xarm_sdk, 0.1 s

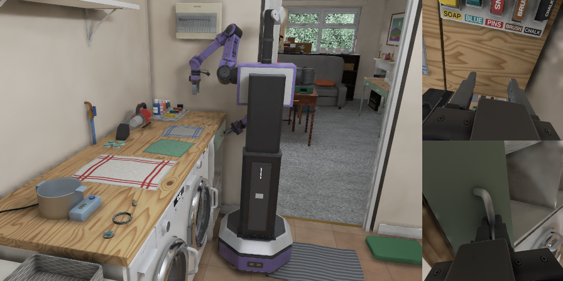R 280 244 799, 7 82 -57, -5 -57 -82, 12. L 308 470 1092, 1 0 -100, 99 -10 1, 60. Base. Camera -1886 113 1509, 94 10 -33, 11 -99 1
right.set_servo_cartesian([279.8, 244.2, 799.4, -124.8, -0.1, -5.1])
right.set_gripper_position(106)
left.set_servo_cartesian([307.6, 469.5, 1092.1, 179.7, 0.0, 84.2])
left.set_gripper_position(546)
base.move(0.0, 0.0, 0.0)

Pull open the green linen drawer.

right.set_servo_cartesian([278.5, 231.9, 799.3, -124.8, 0.0, -5.3])
right.set_gripper_position(0)
left.set_servo_cartesian([307.4, 468.2, 1092.7, 179.7, -0.1, 84.2])
